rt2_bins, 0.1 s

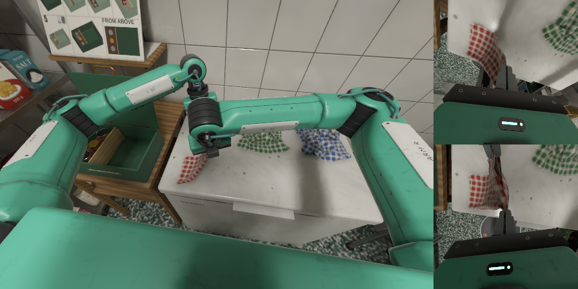R 437 72 211, 27 -2 -96, 35 -93 12, 2. L 549 115 212, -18 -18 -97, 33 -94 11, 2. Base. Head 9 52. Camera 131 13 651, 61 9 -79, 15 -99 0

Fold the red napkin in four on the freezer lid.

0 132 130 135 126 127 138 247 129 134 135 125 127 138 247 128 128 128 128 128
